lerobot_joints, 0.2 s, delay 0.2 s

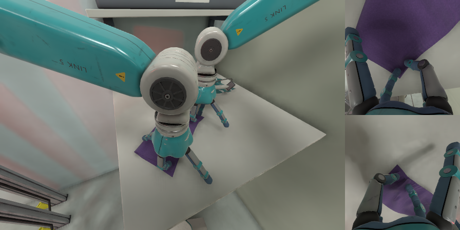R joints 85 32 -108 88 -90 54 114, 446 -127 24, 0 -1 -100, -76 66 -1, 22, tips 0 -18 123, 96 0 109, 0 18 123, -96 0 109. L joints 74 12 -95 96 -111 72 63, 304 -23 14, 1 0 -100, 76 -65 1, 15, tips 0 14 123, 96 0 109, 0 -14 123, -96 0 109. Torso joints 497. Base. Head -6 42. Camera 159 -9 297, 74 -8 -67, -10 -99 0
{"right_j1.pos": 84.7, "right_j2.pos": 31.8, "right_j3.pos": -108.0, "right_j4.pos": 87.9, "right_j5.pos": -90.2, "right_j6.pos": 54.4, "right_j7.pos": 113.8, "right_grip.pos": 18, "right_thumb_x.pos": 0.0, "right_thumb_y.pos": -17.8, "right_thumb_z.pos": 123.2, "right_index_x.pos": 95.9, "right_index_y.pos": 0.0, "right_index_z.pos": 108.6, "right_middle_x.pos": 0.0, "right_middle_y.pos": 17.8, "right_middle_z.pos": 123.4, "right_ring_x.pos": -95.8, "right_ring_y.pos": 0.0, "right_ring_z.pos": 108.9, "left_j1.pos": 74.5, "left_j2.pos": 11.7, "left_j3.pos": -94.5, "left_j4.pos": 96.0, "left_j5.pos": -110.8, "left_j6.pos": 72.2, "left_j7.pos": 62.6, "left_grip.pos": 12, "left_thumb_x.pos": 0.0, "left_thumb_y.pos": 14.5, "left_thumb_z.pos": 123.1, "left_index_x.pos": 95.8, "left_index_y.pos": 0.0, "left_index_z.pos": 108.9, "left_middle_x.pos": 0.0, "left_middle_y.pos": -14.2, "left_middle_z.pos": 122.9, "left_ring_x.pos": -95.9, "left_ring_y.pos": 0.0, "left_ring_z.pos": 108.8, "t1.pos": 496.5, "forward.pos": 0.0, "left.pos": 0.0, "turn_left.pos": 0.0, "pan.pos": -6.0, "tilt.pos": 42.1}

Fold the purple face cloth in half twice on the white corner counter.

{"right_j1.pos": 83.7, "right_j2.pos": 29.1, "right_j3.pos": -107.9, "right_j4.pos": 85.5, "right_j5.pos": -90.5, "right_j6.pos": 54.3, "right_j7.pos": 114.3, "right_grip.pos": 18, "right_thumb_x.pos": 0.0, "right_thumb_y.pos": -17.7, "right_thumb_z.pos": 123.0, "right_index_x.pos": 96.2, "right_index_y.pos": 0.0, "right_index_z.pos": 108.3, "right_middle_x.pos": 0.0, "right_middle_y.pos": 18.7, "right_middle_z.pos": 123.5, "right_ring_x.pos": -96.6, "right_ring_y.pos": 0.0, "right_ring_z.pos": 108.6, "left_j1.pos": 74.2, "left_j2.pos": 11.5, "left_j3.pos": -94.7, "left_j4.pos": 95.7, "left_j5.pos": -111.0, "left_j6.pos": 72.0, "left_j7.pos": 62.4, "left_grip.pos": 15, "left_thumb_x.pos": 0.0, "left_thumb_y.pos": 15.3, "left_thumb_z.pos": 123.5, "left_index_x.pos": 95.9, "left_index_y.pos": 0.0, "left_index_z.pos": 108.6, "left_middle_x.pos": 0.0, "left_middle_y.pos": -15.6, "left_middle_z.pos": 123.4, "left_ring_x.pos": -96.5, "left_ring_y.pos": 0.0, "left_ring_z.pos": 108.8, "t1.pos": 496.4, "forward.pos": 0.0, "left.pos": 0.0, "turn_left.pos": 0.0, "pan.pos": -6.0, "tilt.pos": 42.0}
